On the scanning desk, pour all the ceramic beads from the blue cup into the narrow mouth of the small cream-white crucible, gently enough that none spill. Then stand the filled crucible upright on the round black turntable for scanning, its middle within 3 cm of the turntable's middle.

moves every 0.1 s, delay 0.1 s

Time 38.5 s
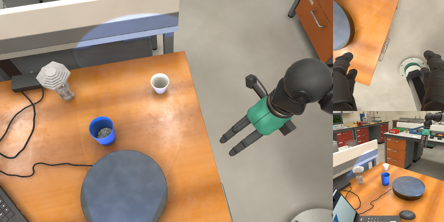C565 R552660311490599502584507554126t518426647i518574647m482574647r482426647e581599298

hold
R496500502500499501500
R490499505500497502500
R480499510501493505500
R469498514502489508500
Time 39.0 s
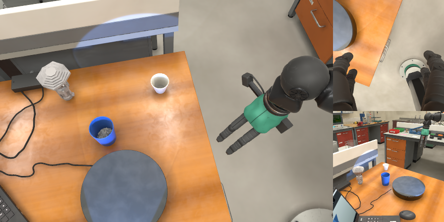C565 R547660313486599502580510559126t518426647i518574647m482574647r482426647e578599300

R459496519502485510500
R450494523503482513500
R445492524503481515500
R443490522504480515500
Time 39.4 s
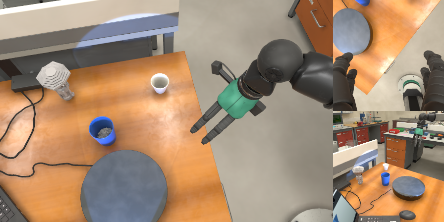C565 R526658323468595500559520578126t518426647i518574647m482574647r482426647e567599311

R443487522504478516500
R444485521504477516500
R445483520504477517500
R444482519505476518500
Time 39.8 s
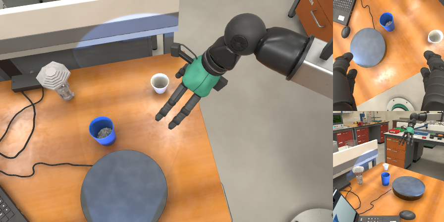C565 R500651332447584490523525594126t518426647i518574647m482574647r482426647e554599325

R447480519505474519500
R451479518505474519500
R456478516506474518500
R460478515506474518500
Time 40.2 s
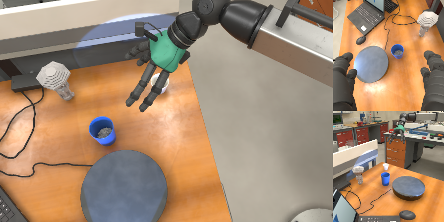C565 R477642339433569472479518596126t518426647i518574647m482574647r482426647e539599342

R467479514505477517500
R475482512505480515500
R484487508504485511500
R491492506502490507500
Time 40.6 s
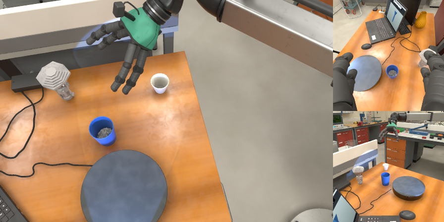C565 R466635344430557457450504587126t518426647i518574647m482574647r482426647e530599354

R496495504501494504500
hold
hold
hold
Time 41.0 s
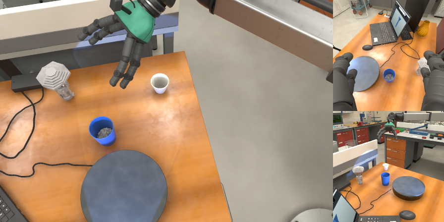C565 R464633345431554453444500583126t518426647i518574647m482574647r482426647e527599360

R500501500
R499504500e500503499
R499507500e500507499
R500511500e500511499
R500514500e501514499
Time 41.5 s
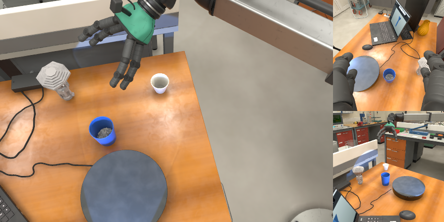C565 R464634345431554453444500583126t518426647i518574647m482574647r482426647e527601359

R500518500e500518500
R500521500e500520499
R500524500e500521499
R500527500e499521499
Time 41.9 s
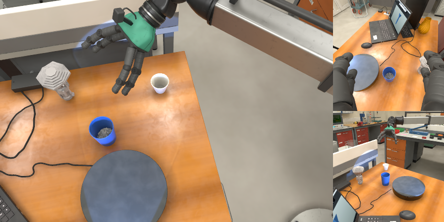C565 R464643345431554453444500583126t518426647i518574647m482574647r482426647e527611359

R500528500e498521498
R500527500e499521499
R500524500e500521500
R500524500e500521500
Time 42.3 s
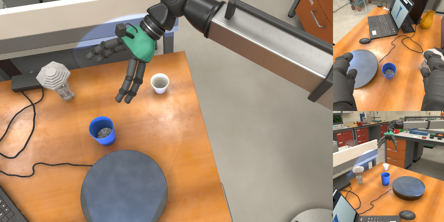C565 R464654345432556453444500583126t518426647i518574647m482574647r482426647e527621359

R501524500e500521500
R500526500e500521499
R500526500e499521500
R500525500e500521500
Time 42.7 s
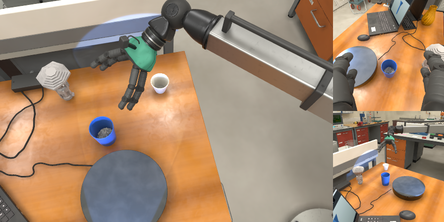C565 R464664345432556453444500583126t518426647i518574647m482574647r482426647e527631359

R500525500e500521500
R500524500e500521500
R500524500e500521500
R500524500e500521500
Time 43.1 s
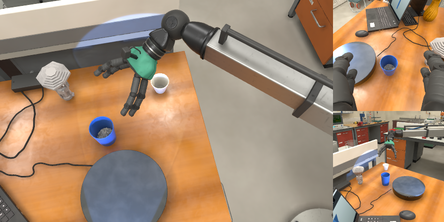C565 R464674345431556453444500583126t518426647i518574647m482574647r482426647e527641359

R500525500e500521500
R500525500e500521500
R500525500e500521500
R500525500e500521500
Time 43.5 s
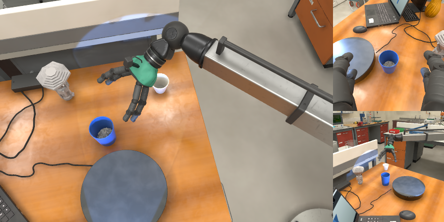C565 R464684345431556453444500583126t518426647i518574647m482574647r482426647e527651359

R500525500e500521500
R500524500e500521500
R500524500e500521500
R500525501e500521500
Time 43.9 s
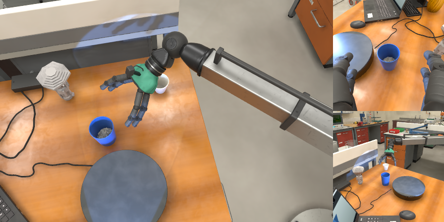C565 R464694345431556453444500583126t518426647i518574647m482574647r482426647e527661359

R500525500e500521500
R500525500e500521499
R500524500e500521500
R500524500e500521500
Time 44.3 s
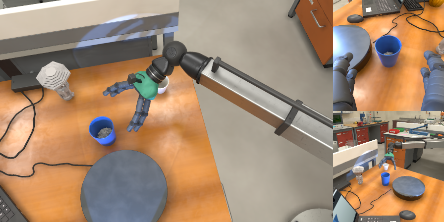C565 R464704345431556453444500583126t518426647i518574647m482574647r482426647e527671359

R500525500e500521499
R500525500e500521499
R500524500e500521500
R500521500e501521500
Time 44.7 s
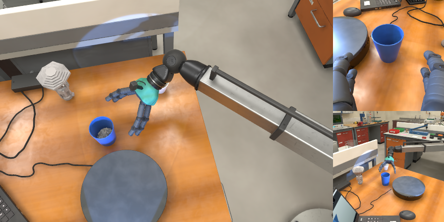C565 R464714345431556453444500583126t518426647i518574647m482574647r482426647e527681359

R500518500e502521501
R500515500e501516500
R500510500e501510500
R500505500e500505500
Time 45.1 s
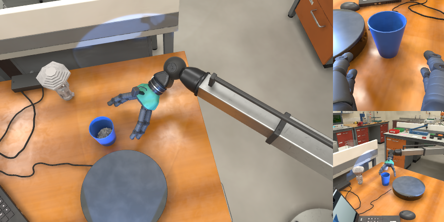C565 R464722345431554453444500583126t518426647i518574647m482574647r482426647e527689359

hold
hold
hold
R496500497t500508500i500492500m500492500r500508500
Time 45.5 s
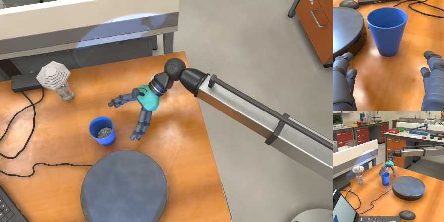C565 R464722345431554453444500583126t518426647i518574647m482574647r482426647e527689359

R490500493t500512500i500488500m500488500r500512500
R482500488t500511500i500489500m500489500r500511500
R475500484t500508499i500490499m500490499r500510499
R472500482t500506500i500489500m500489500r500511500
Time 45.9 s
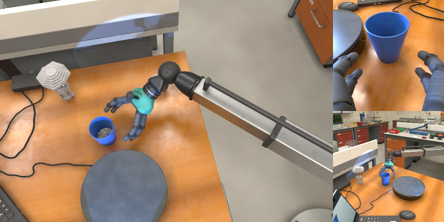C565 R456722340431554453444500583105t518439647i518560647m482560647r482440647e520689355

R474500482t500505500i500489500m500489500r500511500
R480500486t500506500i500488500m500488500r500512500
R487500491t500507500i500489500m500489500r500511500
R495499497t500508500i500489500m500489500r500511500
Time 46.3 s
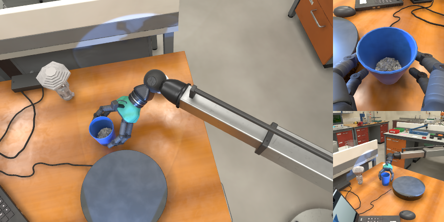C565 R447722334431554453444500583083t518447647i518546647m482546647r482454647e512689350

R499499499t500508500i500488500m500488500r500512500
R500500500t500509500i500495500m500495500r500505500
Rt500509500i500499500m500500499r500499500
Rt500509500i500501500m500501500
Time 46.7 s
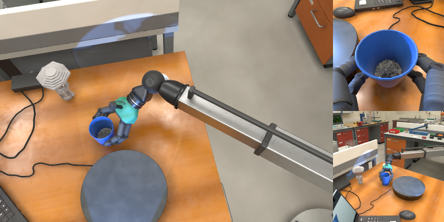C565 R447722334431554453444500583066t518457647i518539647m482540647r482460647e511689350

R500500500t500501499i500495499m500495499r500505499
Rt500504499i500486498m500486498r500512498
Rt500508499i500478496m500478496r500518497
R500499500t500511499r500519497
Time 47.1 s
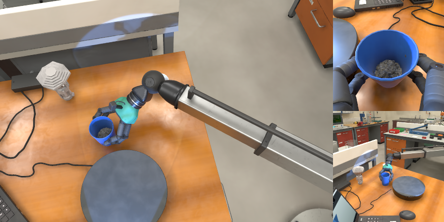C565 R447722334431554453444500583063t518458646i518537646m482537646r482461646e511689350

R502496501498501501500m500482497
R505493502496503502500t500511499
R511490505493506502500r500519497
R517488509490509501500
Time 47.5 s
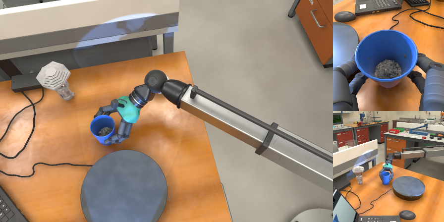C565 R449720335427550453448504585061t518459646i518536646m482537646r482461646e516689350

R524487513487512500500
R529488515485514499500
R533489516483516498500
R535490518483516497500
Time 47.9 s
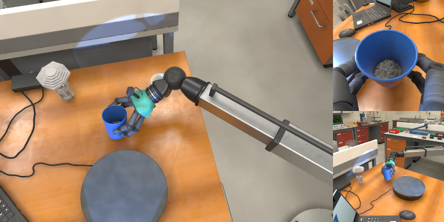C565 R462714341418541459467525591061t518459646i518536646m482537646r482461646e532689352

R535492518483516497500
R535493519483516497500
R534494519483516497500
R533495520484515497500
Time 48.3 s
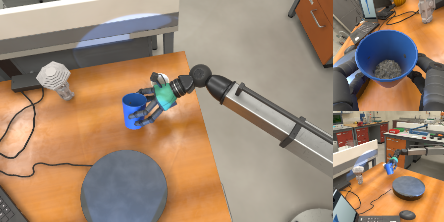C565 R477711350411535470491550586061t518459646i518536646m482537646r482461646e551689353

R527497519486513498500
R521498519489511498500
R514499515492507499500
R509499510495504499500
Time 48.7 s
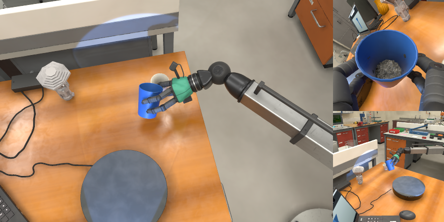C565 R487710358408534479506565576061t518459646i518536646m482537646r482461646e562689355

R504500506
R501500502500501500500
hold
hold
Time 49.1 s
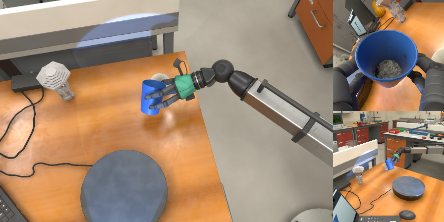C565 R488710360408534480508566575061t518459646i518536646m482537646r482461646e563689355

hold
R501499501496501500500
R501498503492503499500
R501496505486504499500
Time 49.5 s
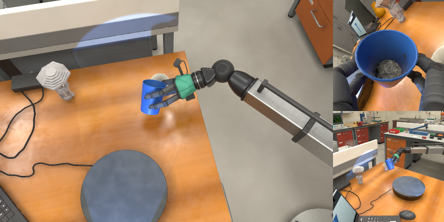C565 R488709360408533480510570571061t518459646i518536646m482537646r482461646e564689356

R502495506481505498500
R502495507479506498500
R502495507478505497500
R502496508477504497500
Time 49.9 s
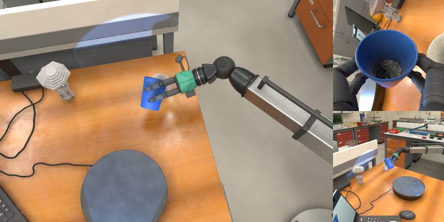C565 R489707363407529478517588544061t518459646i518536646m482537646r482461646e564689360

R502497508478504496500
R501497506479504496500t500513498i500479496m500479496r500521496
R501497505480503496500
R501498505482502496500
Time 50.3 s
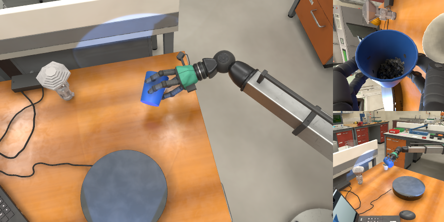C565 R489706366407527474525596512060t518460646i518536646m482537646r482462646e564689365

R501498504484501496500
R501498504485500496500
R501498504487500496500
R501498504489500497500
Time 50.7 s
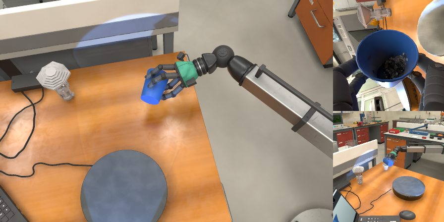C565 R490705368409526468531595490060t518461646i518537647m482537646r482462646e564689370

R501498503490499497500
R501499503492499497500
R501499503493500498500
R500498502493500498500
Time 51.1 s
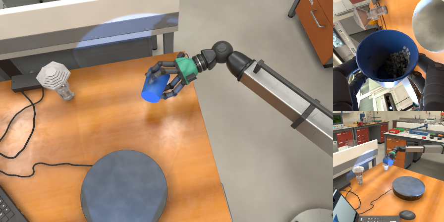C565 R490704369410525464534591477060t518461646i518537647m482537646r482462646e563689373

R500499501494499498500
R500499501495499498500
R500499501495499498500
R500499501495499498500
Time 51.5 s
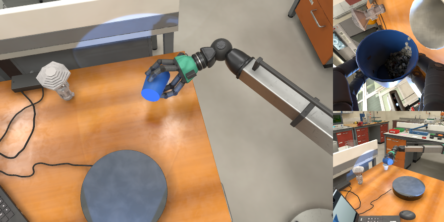C565 R490704369411525461537588470060t518461646i518537647m482537646r482462646e562689376

R500499501496500499500
R501499501496500499500
R501499501496499499500
R500499501496499499500
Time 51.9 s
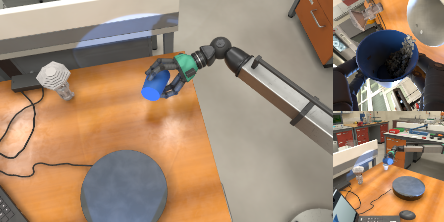C565 R491704370412524459540585465060t518461646i518537647m482537646r482462646e562689377

R500499501495499498500
R500499502495499498500
R500499502496499499500
R501498502496499499500
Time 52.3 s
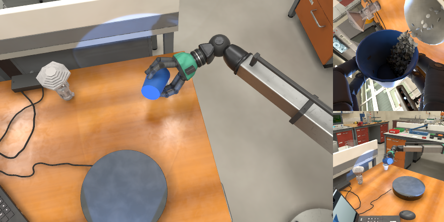C565 R490703370413523456542581460060t518461646i518537647m482537646r482462646e561689380

R501499502496499498500
R500499502496499498500
R500499502496499498500
R501499502496499498500
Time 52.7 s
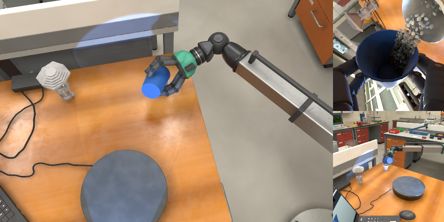C565 R491703371415522453545577455060t518461646i518537647m482537646r482462646e561689382

R501499502496499498500
R500499502496499498500
R500499501496499498500
R500499501496498498500
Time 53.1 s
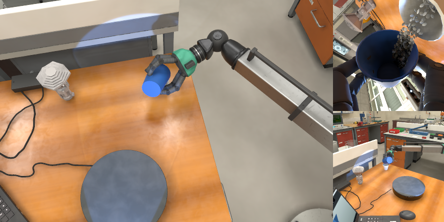C565 R491702372416522450548573451060t518461646i518537647m482537646r482462646e560689384

R500499502496498498500
R500499502496498498500
R501499501496499498500
hold
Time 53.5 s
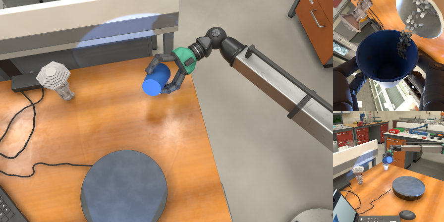C565 R491702373418521447551568448060t518461646i518536647m482537646r482462646e559689387

hold
hold
hold
hold
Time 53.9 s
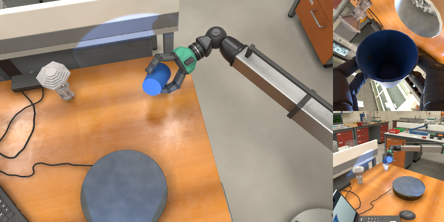C565 R491702372418521447552568448060t518461646i518536647m482537646r482462646e559689387

hold
hold
R498499498503499502500
R495499494506498505500
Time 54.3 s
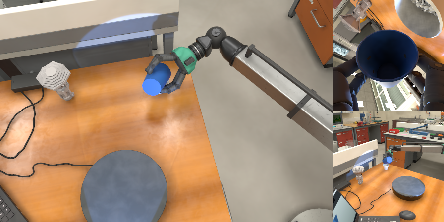C565 R491702372418521446551569449060t518461646i518536647m482537646r482462646e558689387

R491498489510496508500
R488497486514494511500
R483497483518493514500
R480498481521492516500
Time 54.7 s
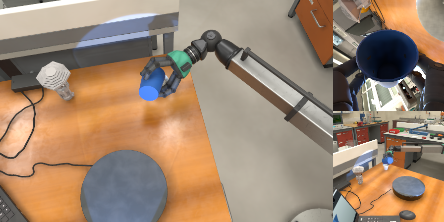C565 R486701366419519444542586470060t518461646i518536647m482537646r482462646e553689383

R479500481523491517500
R479502483524491517500
R480504484524491516500
R481505484525492516500
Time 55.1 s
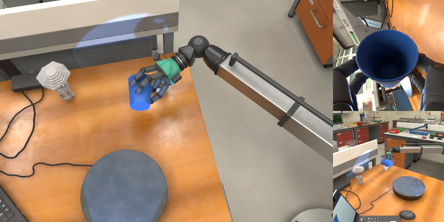C565 R477701359422520440522597503060t518461646i518536647m482537646r482462646e545689379

R482505485525492516500
R483504485524492516500
R483505485524492516500
R483506485525492516500
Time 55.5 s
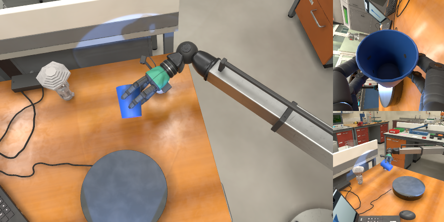C565 R469704352424524439496591541060t518461646i518537647m482537646r482462646e536689374

R483507484525492516500
R482509485525491515500
R480511486526491514500
R478514486527491512500
